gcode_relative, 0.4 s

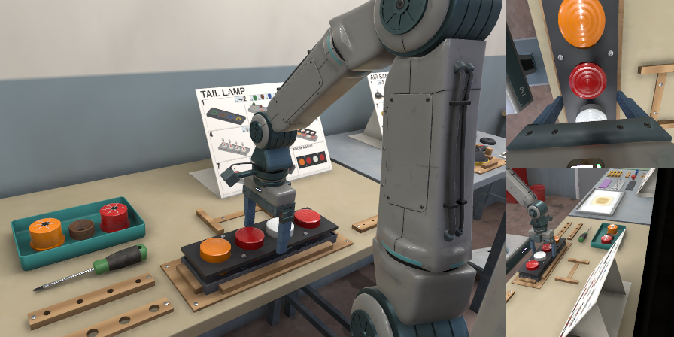R 409 -43 915, 0 -1 -100, 100 0 0, 100. Base. Camera -117 388 1351, 74 -55 -40, -57 -82 6

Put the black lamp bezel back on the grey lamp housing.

G91 G1 X0.5 Y0.3 Z-10.1 A0.0 B0.0 C0.0 S89.6
